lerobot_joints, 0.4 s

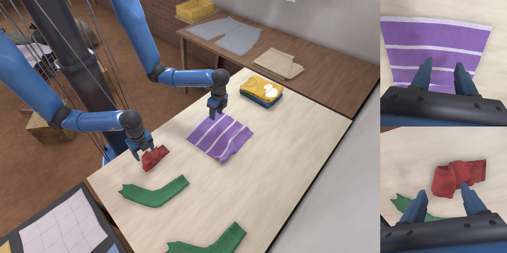R joints -34 0 106 0 -106 37, 372 -20 838, 0 0 -100, 6 100 0, 66. L joints 22 8 99 0 -107 -22, 453 366 852, 0 0 -100, 0 100 0, 44. Torso joints 707. Base. Camera 833 -165 1566, -46 42 -78, 70 72 -2
{"right_j1.pos": -34.0, "right_j2.pos": -0.1, "right_j3.pos": 106.4, "right_j4.pos": -0.1, "right_j5.pos": -106.2, "right_j6.pos": 37.2, "right_grip.pos": 70, "left_j1.pos": 21.9, "left_j2.pos": 8.0, "left_j3.pos": 99.2, "left_j4.pos": -0.1, "left_j5.pos": -106.9, "left_j6.pos": -22.1, "left_grip.pos": 47, "t1.pos": 706.7, "forward.pos": 0.0, "left.pos": 0.0, "turn_left.pos": 0.0}

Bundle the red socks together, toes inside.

{"right_j1.pos": -33.3, "right_j2.pos": -0.7, "right_j3.pos": 106.7, "right_j4.pos": 0.4, "right_j5.pos": -105.4, "right_j6.pos": 37.2, "right_grip.pos": 70, "left_j1.pos": 21.9, "left_j2.pos": 7.9, "left_j3.pos": 99.3, "left_j4.pos": -0.2, "left_j5.pos": -107.0, "left_j6.pos": -22.1, "left_grip.pos": 47, "t1.pos": 706.7, "forward.pos": 0.0, "left.pos": -0.2, "turn_left.pos": 0.0}
